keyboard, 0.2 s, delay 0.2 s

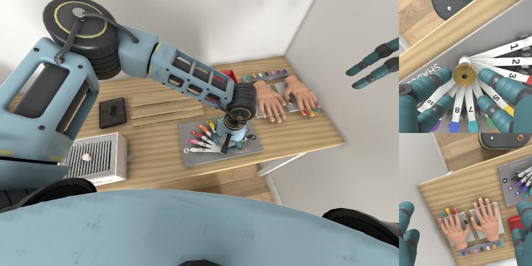R 383 214 229, 0 100 0, -99 0 11, 112, tips 19 -66 131, 19 66 131, -19 66 131, -19 -66 131. L 96 491 215, 0 100 -1, -93 1 37, 29, tips 19 22 131, 19 -23 131, -19 -22 131, -19 23 131. Base. Head 6 63. Camera 1377, 0 89 45, 100 0 0

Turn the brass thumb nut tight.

L> d3 s1 e7 x21 index 0 1 -1 middle 0 0 -1 ring 0 -1 -1
